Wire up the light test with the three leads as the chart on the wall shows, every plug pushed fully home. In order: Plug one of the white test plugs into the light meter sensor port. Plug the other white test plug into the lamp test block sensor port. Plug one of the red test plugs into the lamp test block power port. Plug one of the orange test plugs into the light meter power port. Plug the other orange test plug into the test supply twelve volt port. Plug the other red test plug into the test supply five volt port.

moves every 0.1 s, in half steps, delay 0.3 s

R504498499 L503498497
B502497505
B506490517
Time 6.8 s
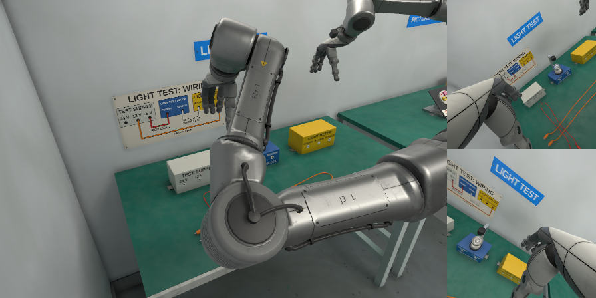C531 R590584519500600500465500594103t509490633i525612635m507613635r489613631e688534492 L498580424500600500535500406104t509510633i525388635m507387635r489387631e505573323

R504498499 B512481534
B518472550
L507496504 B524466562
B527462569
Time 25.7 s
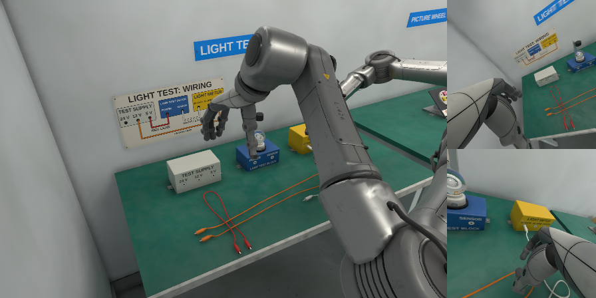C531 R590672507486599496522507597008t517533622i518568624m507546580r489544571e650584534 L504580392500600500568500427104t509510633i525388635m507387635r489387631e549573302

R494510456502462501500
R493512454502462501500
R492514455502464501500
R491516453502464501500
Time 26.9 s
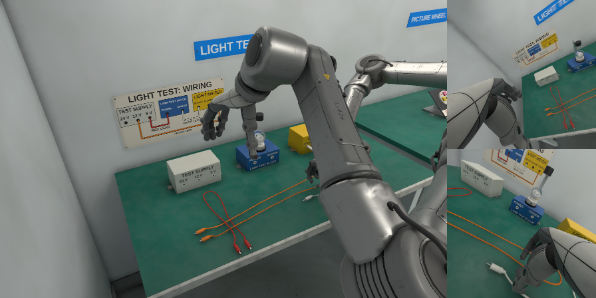C531 R583682479488599493451501587008t517533622i518568624m507546580r489544571e637587524 L504580392500600500568500427104t509510633i525388635m507387635r489387631e549573302

hold
hold
hold
hold
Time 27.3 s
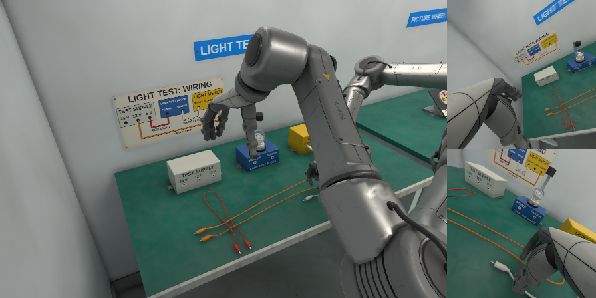C531 R583682478488599493451500587008t517533622i518568624m507546580r489544571e636587524 L504580393500600500568500427104t509510633i525388635m507387635r489387631e549573302

hold
R491512486
R477524472
R472536469
R480538478
R491534490
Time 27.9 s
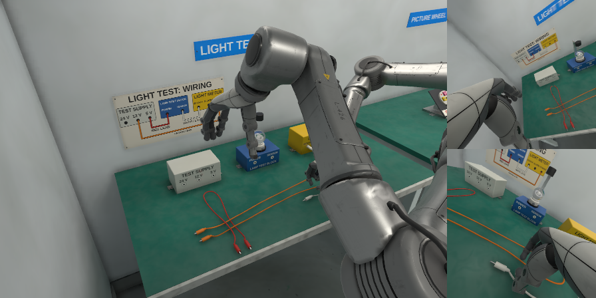C531 R582683477488599493451500587008t517533622i518568624m507546580r489544571e636588523 L504580392500600500568500427104t509510633i525388635m507387635r489387631e549573302

R500524498
R504512501
hold
R504502499502498500500i499501501
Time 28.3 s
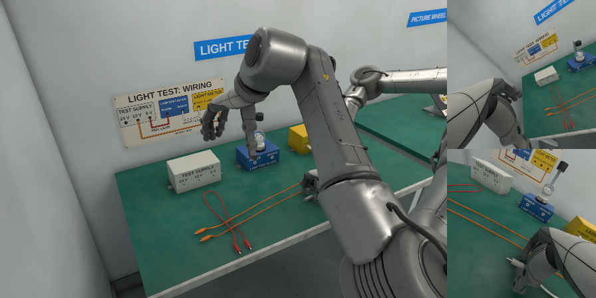C531 R577691472488599493451500587008t517533622i518568624m507546580r489544571e632595517 L504580392500600500568500427104t509510633i525388635m507387635r489387631e549573302

hold
R504502499500500500500
Rt500501501i500499501
Rt501504501i501496501
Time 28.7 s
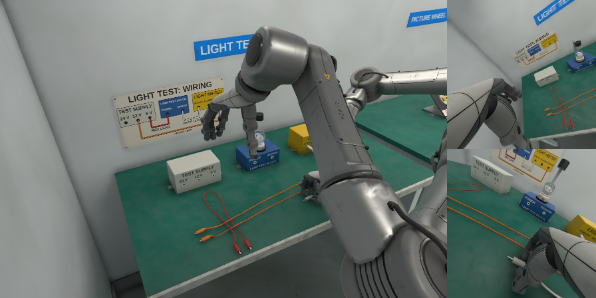C531 R577692472488599493450500587008t517533622i518568623m507547580r489544571e632596517 L504580392500600500568500427104t509510633i525388635m507387635r489387631e549573302

hold
Rt501506500i500495500
Rt501506500i500494500
Rt501506500
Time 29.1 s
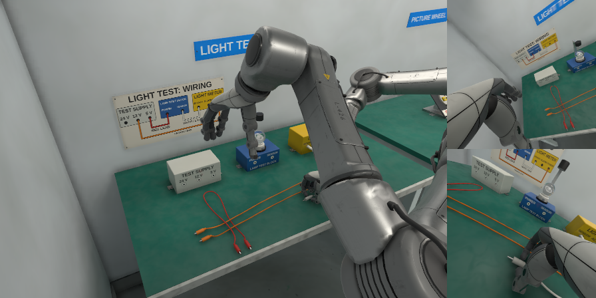C531 R577692472488599493450500587007t517534623i518568624m507547580r489544571e632596517 L504580392500600500568500427104t509510633i525388635m507387635r489387631e549573302

Rt500501500i500497500
Rt501509496i502491495m500500498r500500499
Rt502518492i504482490m500500497r500500497
Rt503525488i505477486m500500496
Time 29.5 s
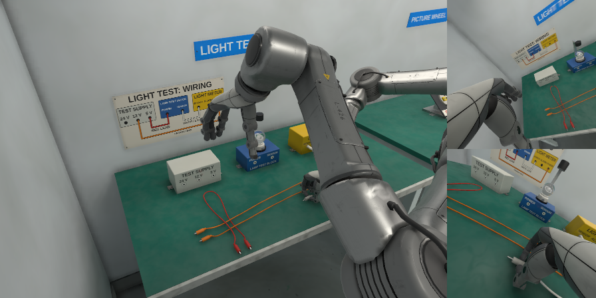C531 R577692473488599493450500587000t518539623i519565624m507547580r489544571e632596517 L504580392500600500568500427104t509510633i525388635m507387635r489387631e549573302

Rt503523489i501478487m500500496r500500497
Rt503523489m500500497r500500497
Rt503523490m500500497r500500497
R502500501t503523490m500500497r500500497
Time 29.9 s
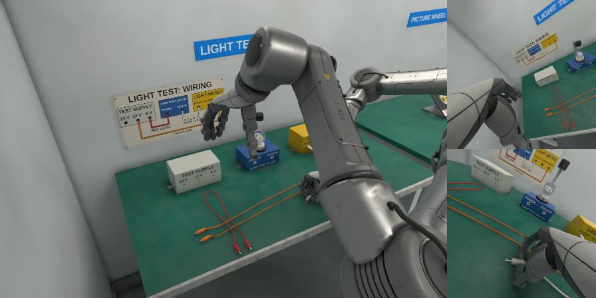C531 R578693472488599493450500587000t518542621i525562623m507547577r489544569e632596517 L504580392500600500568500427104t509510633i525388635m507387635r489387631e549573302

R502496501t503523490m500500497r500501497
R502478501t503523489m500500497r500501497
R501460504500504500500t503523489m500500497r500501497
R498454509495516497500t503523489m500501498
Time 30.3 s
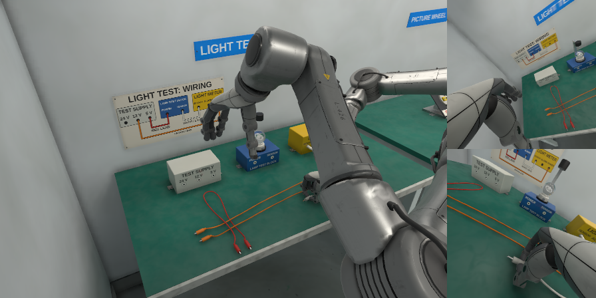C531 R577693472488599493450500587000t518541621i519562622m507547573r489544565e632596517 L504580392500600500568500427104t509510633i525388635m507387635r489387631e549573302

R495460515491528496500t503522489m500501498r500501498
R491470523490536494500t503523489m500501499
R489480525488536494500t503523489m500501499r500501499
R490488527489536496500t502520490i504481489
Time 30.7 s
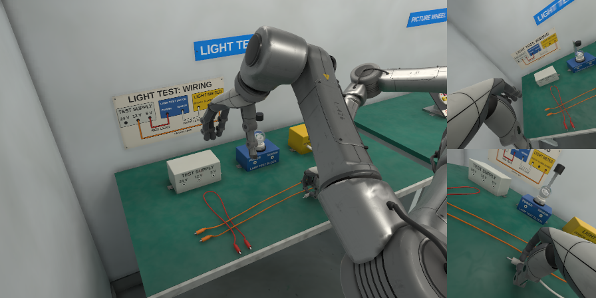C531 R577687473488599492454501589000t518542622i519562623m507547569r489545561e632592518 L504580392500600500568500427104t509510633i525388635m507387635r489387631e549573302

R492492527489536496500t503523488i505478486
R492494527489536498500t503523488
R492494527489536498500t503523488e512522506
R491496525489536498500t503523488
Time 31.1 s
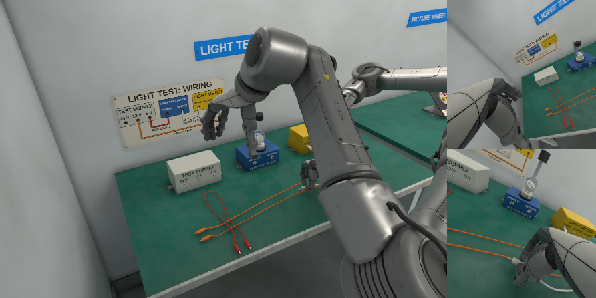C531 R575682477489599488475509596000t518542622i519562623m507548568r489546560e633592520 L504580392500600500568500427104t509510633i525388635m507387635r489387631e549573302

R493498524488536501500t503523488
R493498522488536503500t503523488
R495498522488536503500t503523488
R495498522488536503500t503523488
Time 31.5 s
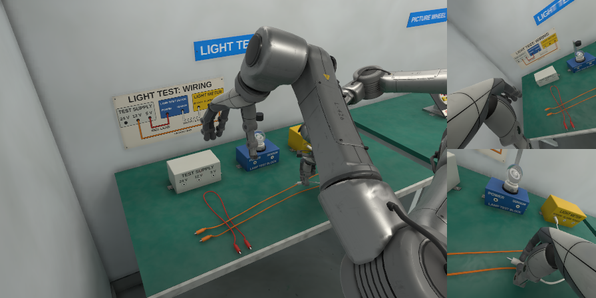C531 R573681483487598483505518598000t518542622i519562623m507548568r489546560e636596521 L504580392500600500568500427104t509510633i525388635m507387635r489387631e549573302

R493500524488536503500t503523488
R493500524489536505500t503523488
R495500524489536505500t503523488
R495500524489536507500t503523488
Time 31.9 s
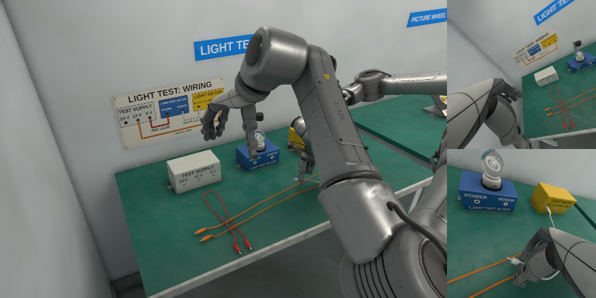C531 R570681488480596479529527592000t518542622i519563623m507548568r489546560e638599522 L504580392500600500568500427104t509510633i525388635m507387635r489387631e549573302

R495500522489536507500t503523488
R495500522491536506500t503523488
R493500522492536508500t503523488
R493502524492536508500t503523488
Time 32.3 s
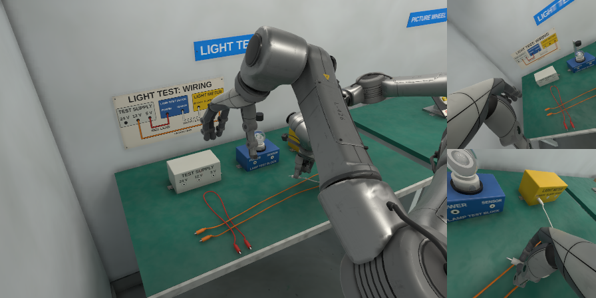C531 R568681493472593477551535579000t518541622i519563623m507548568r489546560e641602524 L504580392500600500568500427104t509510633i525388635m507387635r489387631e549573302

R493502524492536510500t503523488
R494502526492538510500t503523488
R492502527492536510500t503523488
R491504531494536510500t503523488i505478486
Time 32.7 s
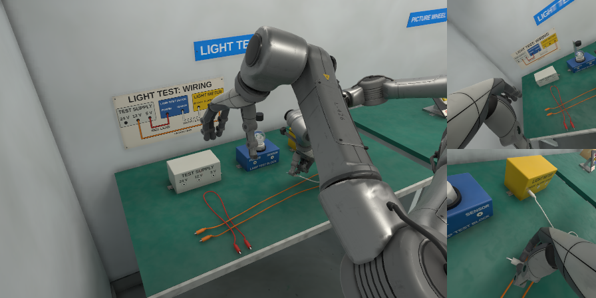C531 R566682497461590480567542561000t518541622i519563623m507548568r489546560e643605524 L504580392500600500568500427104t509510633i525388635m507387635r489387631e549573302

R489506531494534512500t503523488
R489508533496522507500t503523488
R489508531499510504500t503523488
R492504518t502521489i504480488
